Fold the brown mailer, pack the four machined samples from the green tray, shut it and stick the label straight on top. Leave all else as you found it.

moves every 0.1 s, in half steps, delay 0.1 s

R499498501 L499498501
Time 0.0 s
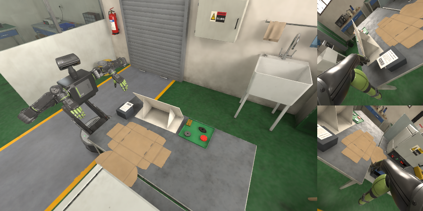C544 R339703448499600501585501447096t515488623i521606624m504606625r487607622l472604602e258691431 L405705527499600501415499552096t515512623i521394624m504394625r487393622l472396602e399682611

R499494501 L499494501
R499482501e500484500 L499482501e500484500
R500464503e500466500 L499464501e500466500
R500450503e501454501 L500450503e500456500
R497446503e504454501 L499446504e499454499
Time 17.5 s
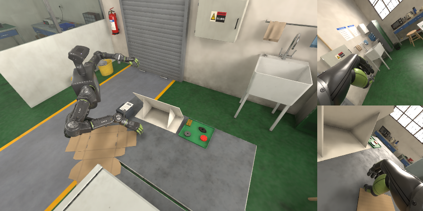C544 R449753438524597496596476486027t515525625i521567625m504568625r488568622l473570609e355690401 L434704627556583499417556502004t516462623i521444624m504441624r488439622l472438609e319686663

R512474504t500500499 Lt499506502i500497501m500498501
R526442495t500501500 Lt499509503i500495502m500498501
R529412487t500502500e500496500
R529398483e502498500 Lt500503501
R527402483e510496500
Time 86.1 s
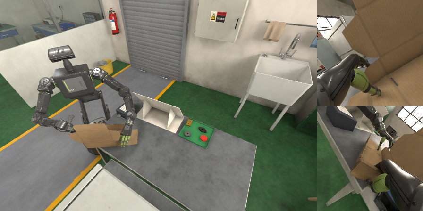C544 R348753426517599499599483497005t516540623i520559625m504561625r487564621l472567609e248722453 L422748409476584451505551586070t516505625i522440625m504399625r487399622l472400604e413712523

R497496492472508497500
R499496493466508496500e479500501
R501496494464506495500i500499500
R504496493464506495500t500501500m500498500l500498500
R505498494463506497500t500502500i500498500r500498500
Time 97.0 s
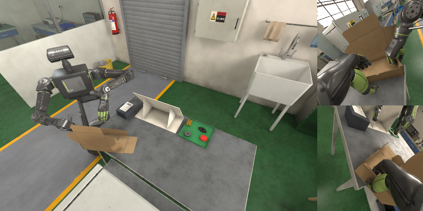C544 R348749426497600500598503518003t516539624i517558625m504555625r488550621l472554610e258711447 L380718450485596478490521597067t515494624i521412625m504411625r487411621l473412609e425682550

B501493509
R494498499500504500500t500530485i504479491r500498499 B501493510
R493498496500504500500 B500493511
R492498498499504502500 B500492511
R493496500499504502500 B500491512
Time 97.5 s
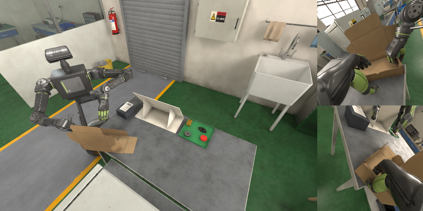C544 R348749426497600500598503518003t516539624i516558625m504555625r487550621l472554610e257711444 L381719452486596477486521597067t515494624i521412625m504411625r487411621l473412609e421682554

R492496498500506500500 B500491513
R492498498500506500500t499530485m501491495 B500490513
R492498497500506500500 B501490514
R489498498500506500500 B501489515
R492498497500506500500 B500489515
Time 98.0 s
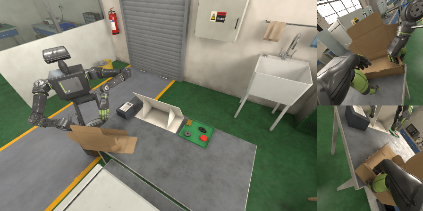C544 R348749426496600500598504518003t515538624i516558625m504555625r487550621l472554610e255711440 L381718454487596477481521596067t515494624i521412625m504411625r487411621l473412609e416682558

R492498497500506500500 B500488516
R489496498500506500500t498529485 B501488517
R490498498498506499500 B501488517
R491498496500508500500 B500487517
R490498497500508500500 B500487518
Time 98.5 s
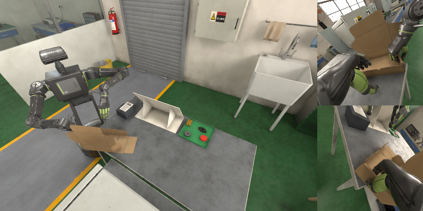C544 R348749426497600499598504518003t515538624i516558625m504555625r487550621l472554610e254712434 L381718457488596476475521595067t515494624i521412625m504411625r487411621l473412609e409682563

R487496498500508500500 B501486519
R488498499500508500500 B501486520
R491498495500508500500 B501485520
R488498495500508500500 B500485520
R488498495500508500500t497530485 B500485521
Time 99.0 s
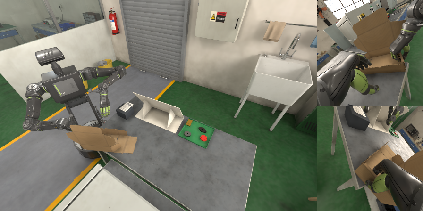C544 R348749426496600499598504518003t515538624i516558625m504555625r487550621l472554610e252712428 L380718460490596475469521593067t515494624i521412625m504411625r487411621l473412609e401682568

R487498497500508500500 B501485522
R489496498500508500500 B501484522
R489498495500508500500 B501484522
R489498495500508500500 B501484522
R487498496500510500500 B501484523
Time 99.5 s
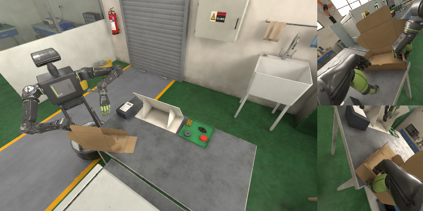C544 R347749426497600499598504518003t515538624i516558625m504555625r487550621l472554610e252713420 L380718464492596474461521590067t515494624i521412625m504411625r487411621l473412609e391682574

R487498496500510500500 B500483523
R489498497500508500500 B501483523
R488498495500508500500 B501483523
R488498495500510500500 B501483524
R488498495500510500500 B501482524
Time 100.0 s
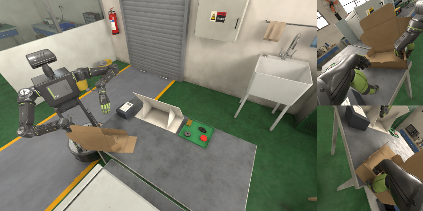C544 R347749426497600499598503518003t515538624i516558625m504555625r487550621l472554610e252713412 L379718468494596474453521586067t515494624i521412625m504411625r487411621l473412609e381682578

R486496496500510500500 B501482525
R486498495500510500500 B501482525
R486498495500510500500 B500483524
R487498495500508500500 B500483524
R487498495500510500500 B501482525
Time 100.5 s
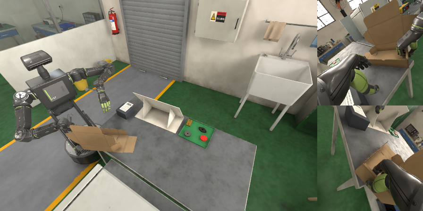C544 R347749426497600499598503518003t515538624i516558625m504555625r487550621l472554610e253714406 L377718472497596473446521582067t515494624i521412625m504411625r487411621l473412609e372682582

R488498496500510500500 B501482525
R488498493500510500500 B501482525
R487498494500510500500 B501482524
R486496496500510500500 B501482524
R487498493500510500500 B501482525
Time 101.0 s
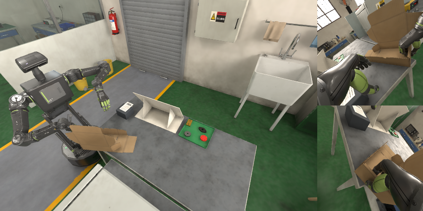C544 R347749426497600499598503518003t515538624i516558625m504555625r487550621l472554610e255714397 L376718476499596473439521577067t515494624i521412625m504411625r487411621l473412609e360682585

R488496495500508500500 B501482525
R488498495500508500500e495494494 B501482524
R488498495500510500500 B501483524
R487498495500510500500 B501483524
R487498495501510502500 B501483524
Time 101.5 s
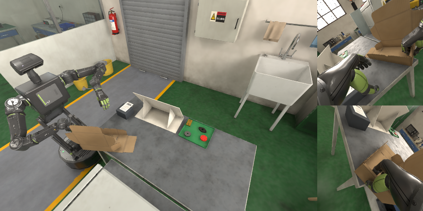C544 R347749425497600499598503518003t515538624i516558625m504555625r487551621l472554610e259714387 L373718480502596473432521570067t515494624i521412625m504411625r487411621l473412609e345682587

R487498495501510502500 B500483524
R489498494500508500500 B500483523
R488498496500508500500 B501483523
R488498496500510500500 B501483523
R490498495500510500500 B501484522
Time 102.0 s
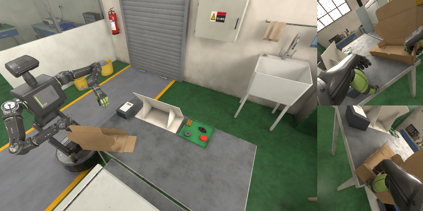C544 R347749425497600499598503518003t515538624i516558625m504555625r487550621l472554610e262715381 L371718483504596473426521564067t515494624i521412625m504411625r487411621l473412609e336682587

R488498495500508500500 B501485521
R488498495500508500500 B501485522
R489498497500508500500 B500484522
R490496494500508500500 B500485521
R488498493500508500500 B501485520
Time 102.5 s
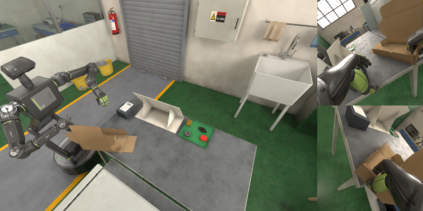C544 R347749426497600499598503518003t515538624i516558625m504555625r487551621l472554610e267715373 L369719487506596474421521557067t515494624i521412625m504411625r487411621l473412609e323682587

R489498496500508500500 B501486519
R491498496500508500500 B501486519
R491498496500508500500 B500487519
R491498496500506502500 B500487518
R489498496500506502500 B500487517
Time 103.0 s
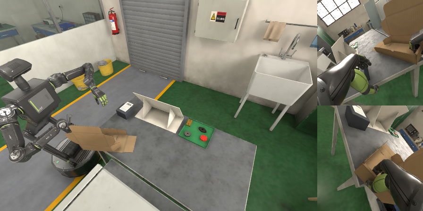C544 R347749425497600499598503518003t515538624i516558625m504555625r487551621l472554610e272716368 L366719489508596475417521551067t515494624i521412625m504411625r487411621l473412609e313682586

R491496495500506500500 B501487517
R491498495500508500500 B501488517
R492498497500508500500 B501489516
R492498499500506500500 B500489515
R492498497500504500500 B500489514
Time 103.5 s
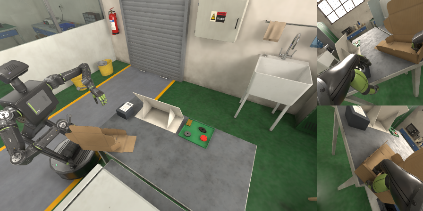C544 R347749425496600499598504518003t515538624i516558625m504555625r487551621l472554610e277716363 L364718491510596475414521546067t515494624i521412625m504411625r487411621l473412609e306682585

R491498495500506500500 B500490514
R493498495500506500500 B501491513
R494498498500504500500 B501491512
R494498498500504500500 B500491512
R494498496500504500500 B500492511
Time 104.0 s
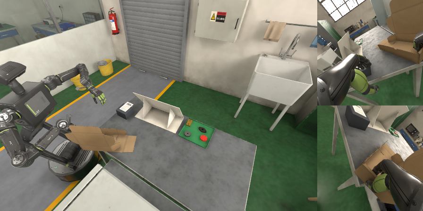C544 R347749425497600499598503518003t515538624i516558625m504555625r487551621l472554610e280716361 L362718493511596475412521542067t515494624i521412625m504411625r487411621l473412609e301682583

R494496496500504500500 B500493510
R494498498500504500500 B500493509
R494498500500504500500 B500494509
R494498498 B500495508
R496498498500502500500 B500495507
